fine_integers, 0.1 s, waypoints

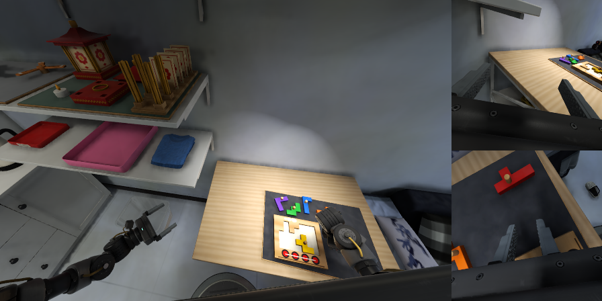R 252 -525 100, -31 -48 -82, -85 53 0, 32. L 440 232 159, 58 -81 -7, -82 -58 -3, 110. Base. Camera 130 -8 882, 69 -7 -72, -10 -100 0
25198,-52454,10038,12498,-22648,3823,3160,43979,23160,15867,17091,-9158,16206,11000,0,0,0

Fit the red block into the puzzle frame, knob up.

22563,-60079,9962,12572,-22637,3887,3160,43997,23176,15852,17093,-9156,16205,11000,80,0,0
